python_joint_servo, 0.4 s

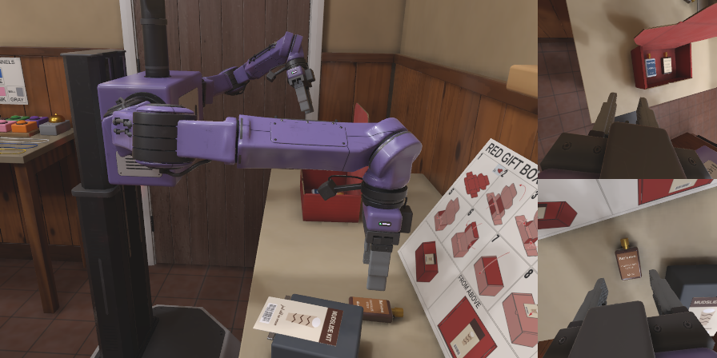R joints 113 63 63 73 -45 -105 45, 553 -476 866, 0 0 -100, -6 -100 0, 68. L joints 85 77 122 122 -41 -102 66, 445 231 1005, 27 -40 -87, -29 -90 32, 34. Torso joints 625. Base. Camera 416 -1096 1245, -6 94 -34, 100 7 2
right.servo_j([1.964, 1.099, 1.105, 1.281, -0.789, -1.838, 0.779])
right.gripper.move(0.068)
left.servo_j([1.483, 1.338, 2.127, 2.131, -0.709, -1.774, 1.148])
left.gripper.move(0.034)
torso.move(0.625)
base.move(0.000, 0.000, 0.000)

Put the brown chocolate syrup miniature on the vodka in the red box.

right.servo_j([1.911, 1.108, 1.150, 1.278, -0.825, -1.823, 0.773])
left.servo_j([1.482, 1.338, 2.126, 2.130, -0.711, -1.773, 1.147])
base.move(0.000, 0.000, 0.001)
